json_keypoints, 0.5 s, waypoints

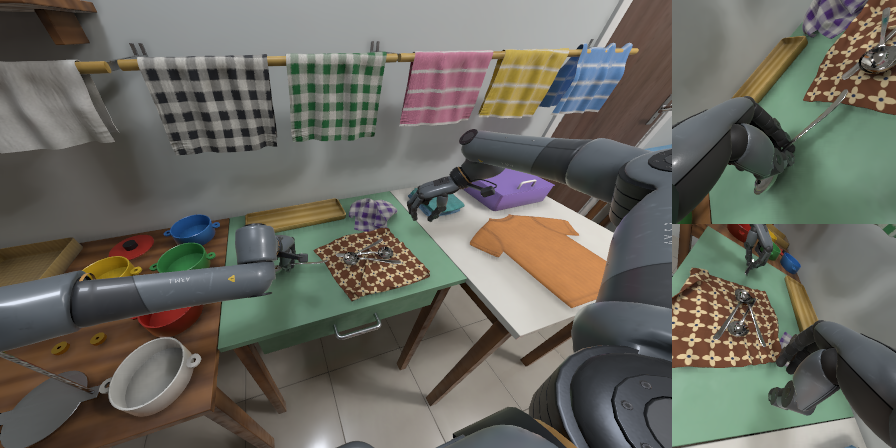R 585 -452 879, 2 6 -100, 48 87 7, 30, tips 16 24 124, 26 70 125, 6 70 124, -13 40 67. L 571 -21 811, 1 0 -100, -94 33 -1, 0, tips 17 -41 123, 24 -53 124, 6 -50 123, -13 -42 58. Base. Head -17 40. Camera 131 -25 1318, 73 -23 -64, -30 -95 0
{"right": {"points": [582.5, -459.7, 998.5, 573.2, -473.9, 877.1, 597.3, -430.3, 880.4], "thumb": [16.4, 23.8, 123.5], "index": [25.6, 70.3, 124.6], "middle": [5.6, 70.1, 124.5], "ring": [-13.1, 40.1, 66.9]}, "left": {"points": [569.8, -20.9, 931.4, 561.2, -17.4, 811.3, 580.1, -24.0, 811.4], "thumb": [16.8, -40.9, 122.6], "index": [24.0, -52.7, 124.3], "middle": [5.6, -50.3, 123.4], "ring": [-13.4, -41.6, 58.1]}, "base": [0.0, 0.0, 0.000], "head": [-0.302, 0.699]}

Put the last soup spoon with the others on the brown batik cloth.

{"right": {"points": [582.5, -459.7, 998.5, 573.2, -473.8, 877.2, 597.2, -430.4, 880.5], "thumb": [16.5, 24.3, 123.6], "index": [25.6, 70.4, 124.6], "middle": [5.6, 70.2, 124.4], "ring": [-13.3, 40.1, 67.0]}, "left": {"points": [570.1, -21.2, 938.0, 561.3, -17.5, 817.9, 580.2, -24.2, 818.0], "thumb": [17.4, -43.5, 121.9], "index": [24.0, -50.6, 123.9], "middle": [5.6, -49.0, 122.9], "ring": [-13.2, -40.9, 57.8]}}
